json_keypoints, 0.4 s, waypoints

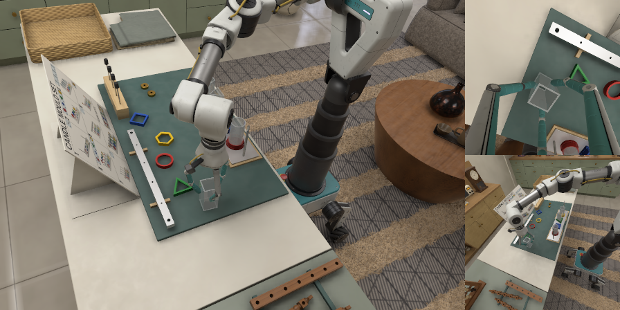R 608 190 851, 0 0 -100, -10 -99 0, 42, tips 0 -24 198, 24 13 199, -27 14 199. Base. Camera 893 729 1664, -37 -58 -73, -89 44 10
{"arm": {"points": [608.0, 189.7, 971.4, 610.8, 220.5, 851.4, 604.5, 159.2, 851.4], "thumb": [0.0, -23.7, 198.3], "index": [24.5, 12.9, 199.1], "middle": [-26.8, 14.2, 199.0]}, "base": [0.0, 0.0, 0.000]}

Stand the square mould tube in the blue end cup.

{"arm": {"points": [567.1, 131.7, 1054.8, 560.7, 154.0, 934.7, 575.5, 109.3, 934.9], "thumb": [0.0, -11.7, 194.6], "index": [0.5, 2.9, 192.1], "middle": [-1.8, 5.2, 192.0]}}
